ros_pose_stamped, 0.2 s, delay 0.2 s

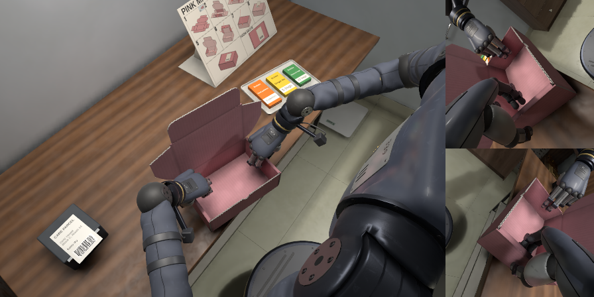R 373 -111 833, 13 -10 -99, 23 97 -7, 9, tips 18 41 123, 23 66 124, 6 63 123, -10 43 56, -22 42 51. L 448 114 844, 26 -7 -96, 25 97 0, 39, tips 15 -20 125, 24 -74 126, 6 -73 125, -10 -40 66, -21 -39 59. Base. Camera 136 355 1648, 36 -43 -83, -78 -63 -2
right_pose: {position: {x: 0.3729, y: -0.1107, z: 0.8333}, orientation: {x: 0.115, y: 0.990, z: -0.042, w: 0.072}}
right_gripper: {position: 0.0090}
right_thumb: {thumb_x: 0.0184, thumb_y: 0.0406, thumb_z: 0.1227}
right_index: {index_x: 0.0229, index_y: 0.0660, index_z: 0.1242}
right_middle: {middle_x: 0.0056, middle_y: 0.0633, middle_z: 0.1227}
right_ring: {ring_x: -0.0105, ring_y: 0.0428, ring_z: 0.0563}
right_little: {little_x: -0.0220, little_y: 0.0416, little_z: 0.0513}
left_pose: {position: {x: 0.4481, y: 0.1139, z: 0.8436}, orientation: {x: 0.124, y: 0.983, z: -0.019, w: 0.137}}
left_gripper: {position: 0.0385}
left_thumb: {thumb_x: 0.0149, thumb_y: -0.0198, thumb_z: 0.1246}
left_index: {index_x: 0.0239, index_y: -0.0737, index_z: 0.1256}
left_middle: {middle_x: 0.0063, middle_y: -0.0729, middle_z: 0.1254}
left_ring: {ring_x: -0.0100, ring_y: -0.0404, ring_z: 0.0659}
left_little: {little_x: -0.0210, little_y: -0.0393, little_z: 0.0595}
base: {forward: 0.0000, left: 0.0000, turn_left: 0.000}

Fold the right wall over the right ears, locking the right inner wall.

right_pose: {position: {x: 0.3740, y: -0.1124, z: 0.8324}, orientation: {x: 0.125, y: 0.990, z: 0.038, w: 0.059}}
right_gripper: {position: 0.0000}
right_thumb: {thumb_x: 0.0185, thumb_y: 0.0425, thumb_z: 0.1220}
right_index: {index_x: 0.0229, index_y: 0.0591, index_z: 0.1233}
right_middle: {middle_x: 0.0056, middle_y: 0.0612, middle_z: 0.1227}
right_ring: {ring_x: -0.0107, ring_y: 0.0428, ring_z: 0.0560}
right_little: {little_x: -0.0215, little_y: 0.0416, little_z: 0.0513}
left_pose: {position: {x: 0.4487, y: 0.1137, z: 0.8391}, orientation: {x: 0.123, y: 0.982, z: -0.018, w: 0.138}}
left_gripper: {position: 0.0283}
left_thumb: {thumb_x: 0.0149, thumb_y: -0.0224, thumb_z: 0.1244}
left_index: {index_x: 0.0238, index_y: -0.0712, index_z: 0.1246}
left_middle: {middle_x: 0.0063, middle_y: -0.0721, middle_z: 0.1253}
left_ring: {ring_x: -0.0100, ring_y: -0.0404, ring_z: 0.0669}
left_little: {little_x: -0.0210, little_y: -0.0383, little_z: 0.0595}
